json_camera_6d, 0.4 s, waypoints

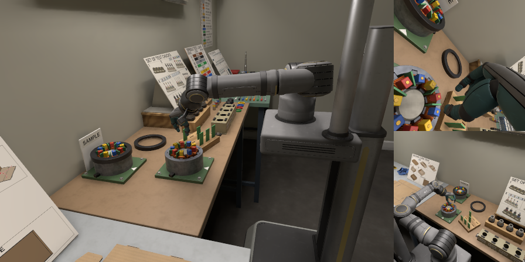R -51 1 848, 18 77 61, -74 -31 60, 18, tips 13 18 104, 13 60 105, 6 36 62. Base. Camera 1274, -5 -92 -38
{"arm": {"position": [-0.051, 0.001, 0.848], "rotation": [-0.653, 0.560, -0.510, -0.736, -0.310, 0.602], "gripper": 0.018, "thumb": [0.013, 0.018, 0.104], "index": [0.013, 0.060, 0.105], "middle": [0.006, 0.036, 0.062]}, "base": [0.000, 0.000, 0.000]}

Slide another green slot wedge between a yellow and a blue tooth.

{"arm": {"position": [-0.051, 0.001, 0.848], "rotation": [-0.653, 0.560, -0.510, -0.736, -0.310, 0.601], "gripper": 0.018, "thumb": [0.013, 0.019, 0.104], "index": [0.013, 0.060, 0.105], "middle": [0.006, 0.036, 0.062]}, "base": [0.037, -0.093, -0.002]}
